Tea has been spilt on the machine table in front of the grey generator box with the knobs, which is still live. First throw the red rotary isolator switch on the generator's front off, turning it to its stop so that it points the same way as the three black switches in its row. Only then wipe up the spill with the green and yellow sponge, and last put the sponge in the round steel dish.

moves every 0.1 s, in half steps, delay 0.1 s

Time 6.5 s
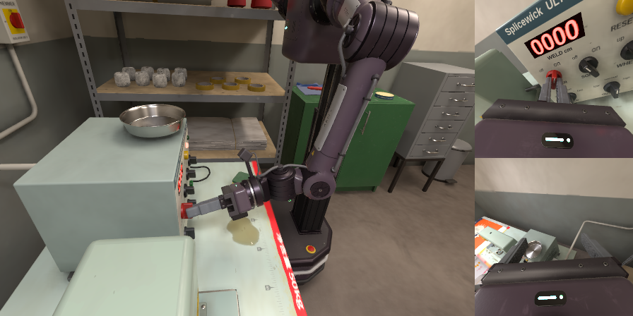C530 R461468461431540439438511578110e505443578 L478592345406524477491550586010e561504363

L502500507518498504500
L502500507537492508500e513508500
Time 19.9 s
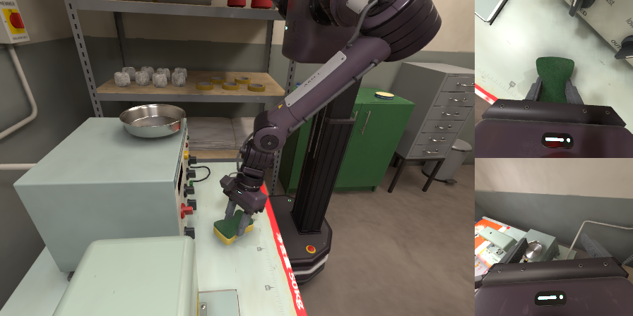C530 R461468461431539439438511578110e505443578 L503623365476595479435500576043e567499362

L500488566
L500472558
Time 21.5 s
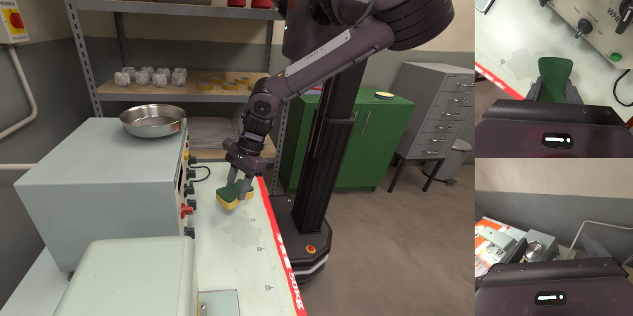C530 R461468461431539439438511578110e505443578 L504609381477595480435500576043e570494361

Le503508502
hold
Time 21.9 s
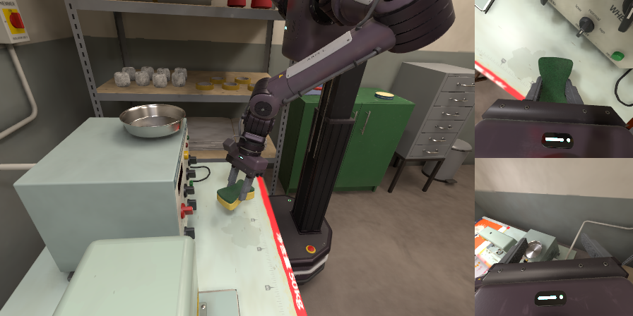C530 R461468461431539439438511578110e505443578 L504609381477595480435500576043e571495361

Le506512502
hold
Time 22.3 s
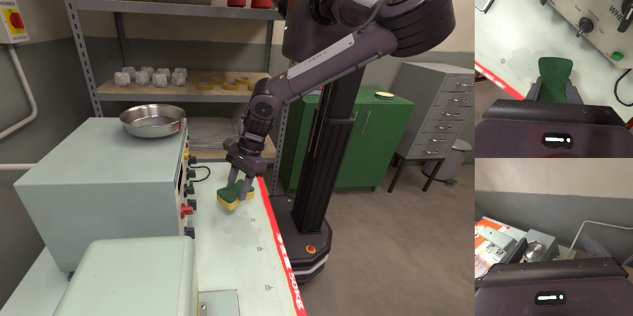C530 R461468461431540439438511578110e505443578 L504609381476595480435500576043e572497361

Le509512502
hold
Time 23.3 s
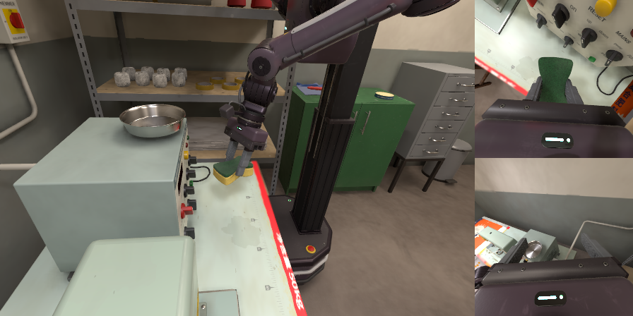C530 R460468461431539439438511578110e505443578 L501586382474595481441500580043e574482361

L492398507500510500500
L491398505499510502500
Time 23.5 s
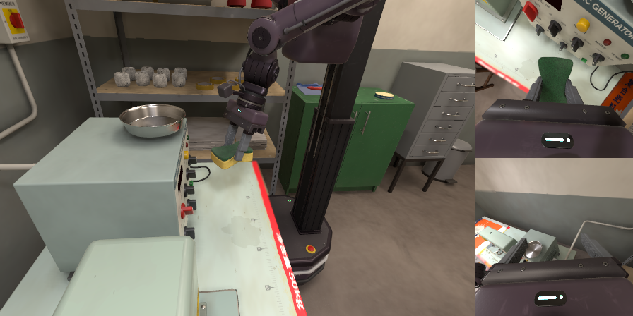C530 R461468461431539439438511578110e505443578 L500575383473595482444500583043e574472362

L484398508499510502500
L475400509499510502500
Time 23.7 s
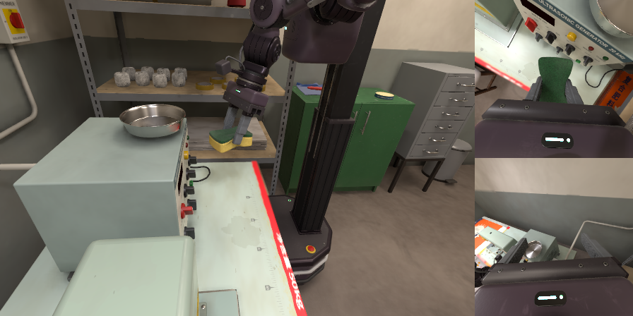C530 R461468461431539439438511578110e505443578 L499563383471594483447500585043e576464364

L461410508499510502500
L443420509499510502500
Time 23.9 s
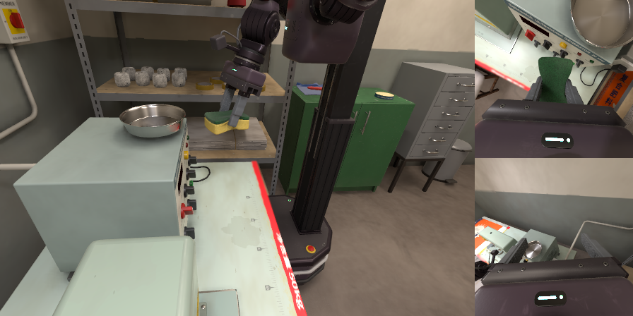C530 R461468462431539439438511578110e505443578 L495552384470594483450500587043e578460366

L431442507500508500500e444492500
L427470506500506500500
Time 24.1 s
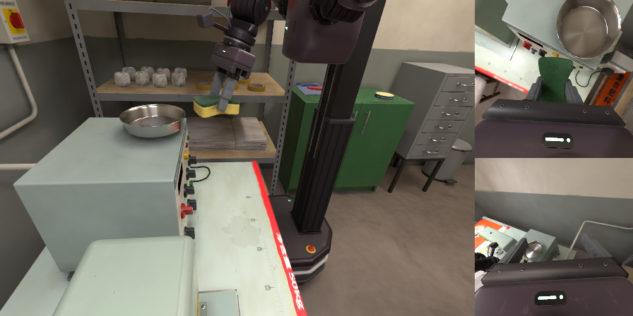C530 R461468461431539439438511578110e505443578 L488544385469594484454500589043e575461365

L423484511499506502500
L413490511499506502500
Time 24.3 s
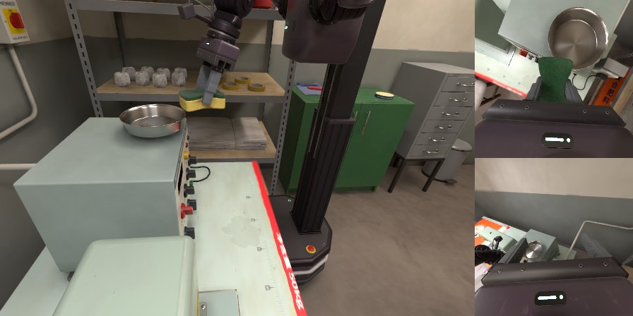C530 R460468461431540440438511578110e505443578 L479542385469594485455500589043e568457367

L406496510499506502500
L408502507499506504500
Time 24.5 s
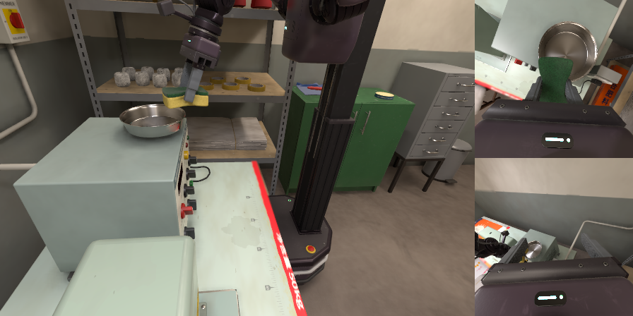C530 R460468461431540440438511578110e505443578 L469542386469594485457501590043e559451370

L419504503499506504500
L444504500500506503500
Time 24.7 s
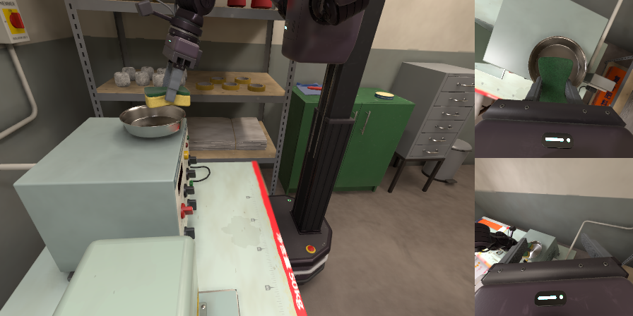C530 R460468462431540440438511578110e505443578 L459542387468594485459500591043e549448375

L468502498
L488498499
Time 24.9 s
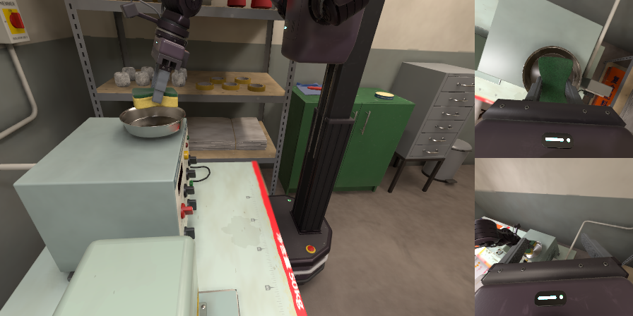C530 R460468461431540440438511578110e505442578 L453543386468594486461500592043e543447377

L499496502
hold
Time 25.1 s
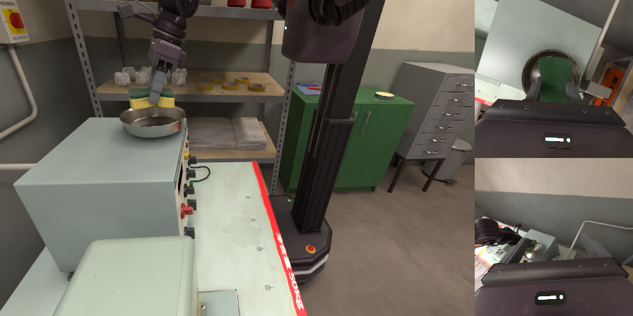C530 R461468461431540439438511578110e505442578 L452543386467593486461500592043e542447378

L502498501
hold
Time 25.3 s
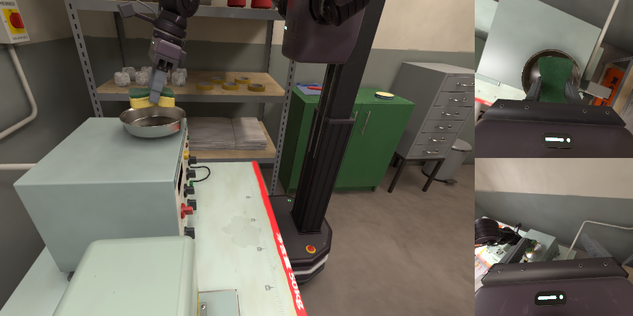C530 R461468461431539439438511578110e505442578 L452543386467593486461500592043e542447378

hold
hold
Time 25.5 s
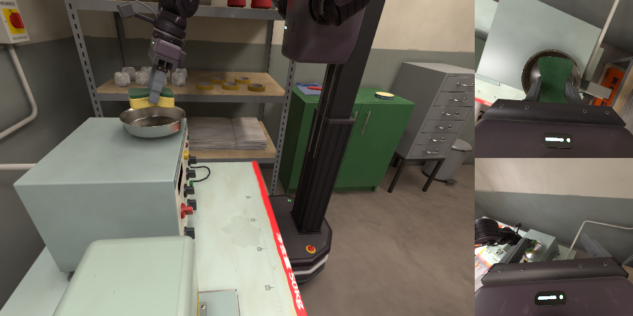C530 R460468461431539439438511578110e505443578 L452543386467593486461500592043e542448378

L504498501
hold
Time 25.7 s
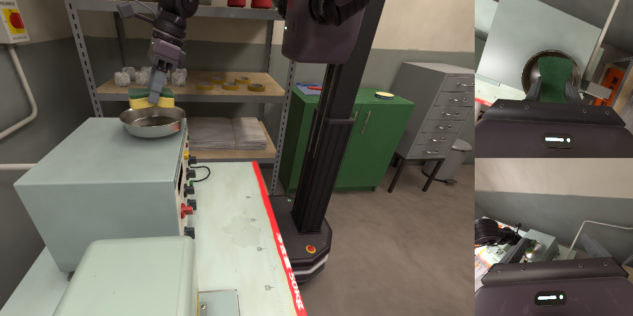C530 R460468461431540439438511578110e505443578 L452543386467593486461500592043e542448378

hold
hold
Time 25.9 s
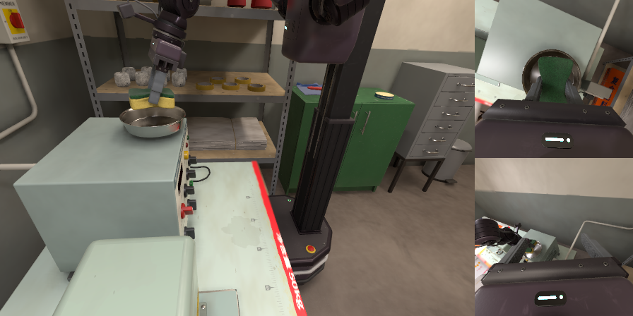C530 R461468461431540439438511578110e505443578 L452544386467593486461500592043e542448378

L504510501
L506524499
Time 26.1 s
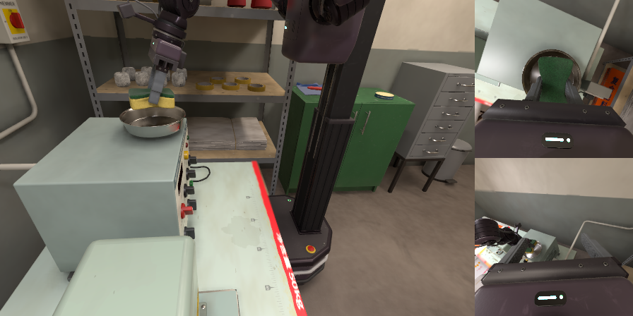C530 R461468461431539439438511578110e505443578 L452544386467593486461500592043e542448378

L506538499
L507546501500498500500
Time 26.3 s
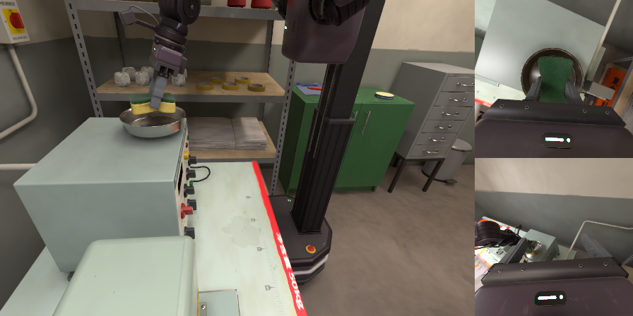C530 R461468461431539439438511578110e505443578 L453547386467593486461500592043e541449377

L504540501
L503528502500500500535
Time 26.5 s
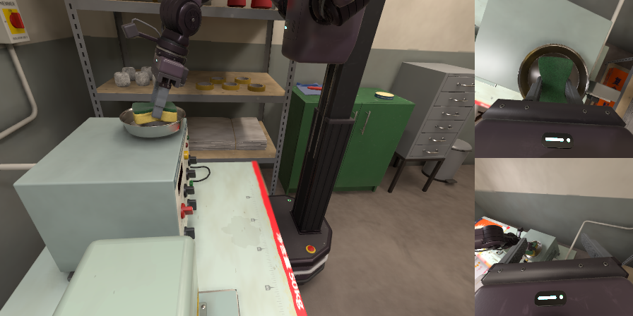C530 R461468461431540439438511578110e505443578 L453553385467593486460500592043e540450377

L502512504
hold
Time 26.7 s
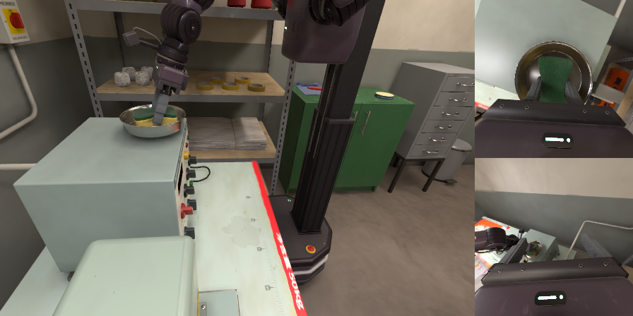C530 R460468461431540439438511578110e505443578 L453556385467593486460500592043e538452377

L503498502
hold
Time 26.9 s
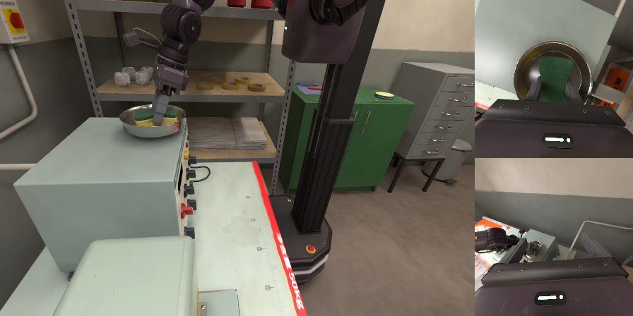C530 R461468461431539439438511578110e505443578 L453556385467593486460500592052e538452377

hold
hold
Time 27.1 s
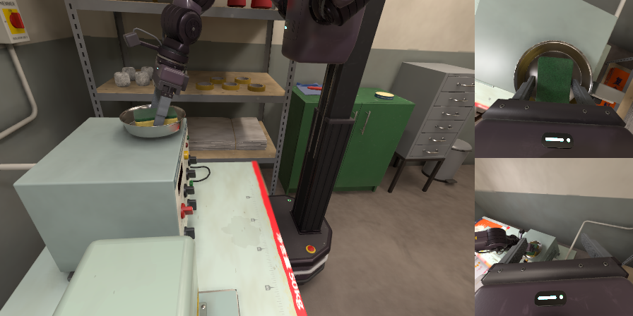C530 R461468461431539439438511578110e505443578 L453556385467593486460500592078e538452377

hold
hold
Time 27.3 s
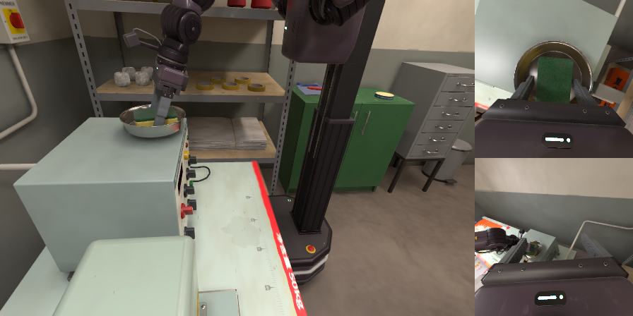C530 R460468461431540439438511578110e505443578 L453556385467593486460500592078e538452377

hold
hold
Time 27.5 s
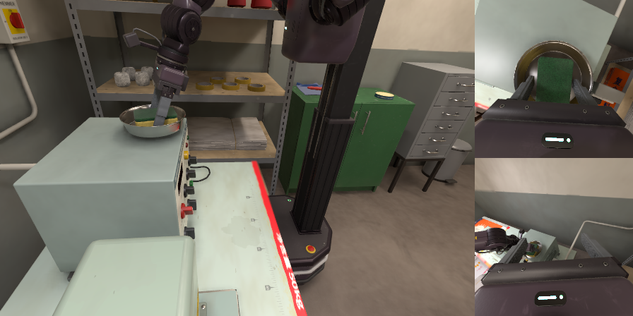C530 R461468461431540439438511578110e505443578 L453556385467593486460500592078e538452377

hold
hold
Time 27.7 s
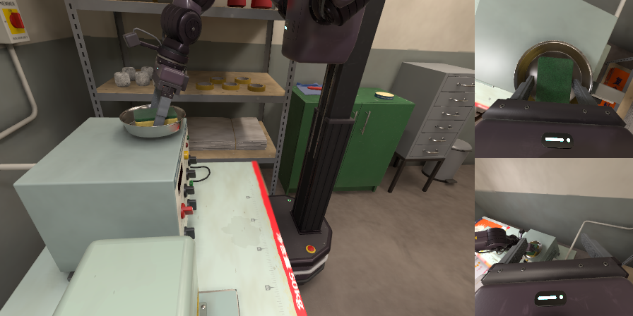C530 R461468461431539439438511578110e505443578 L453556385467593486460500592078e538452377

hold
L506486505499500502500
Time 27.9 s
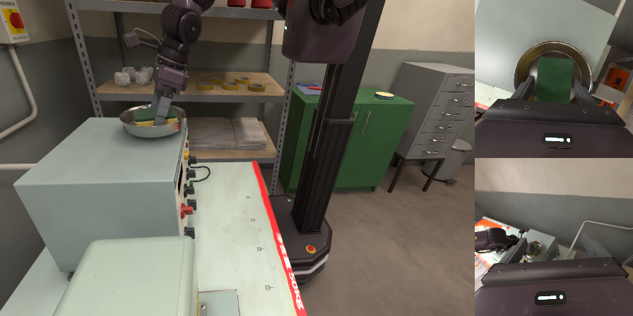C530 R461468461431540439438511578110e505443578 L453556385467593486460500592078e538452377

L512470507
L521450512498500503500
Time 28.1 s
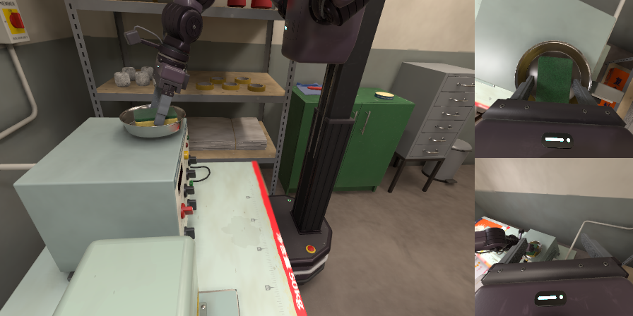C530 R460468461431540439438511578110e505443578 L454554386467593486460500592078e539452377

L533432516499500504500
L553430523498500506500e561490484
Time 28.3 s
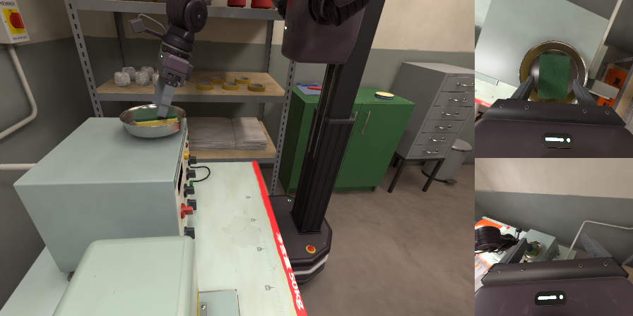C530 R460468461431540439438511578110e505443578 L456548387465593485461500592078e543450376

L571438530496500505500e567498479
L575454531496500505500e563504481
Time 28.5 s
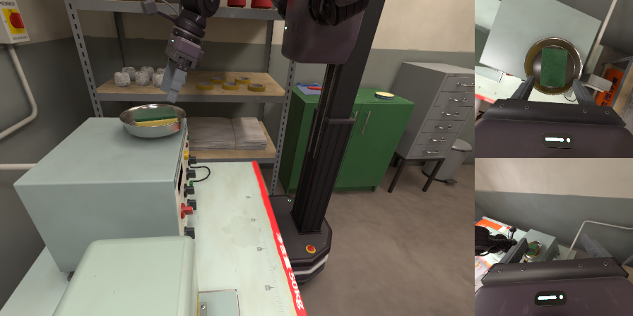C530 R461468462431539439438511578110e505443578 L463540390463592484461500592078e550448374

L571470530498500506500
L553484523
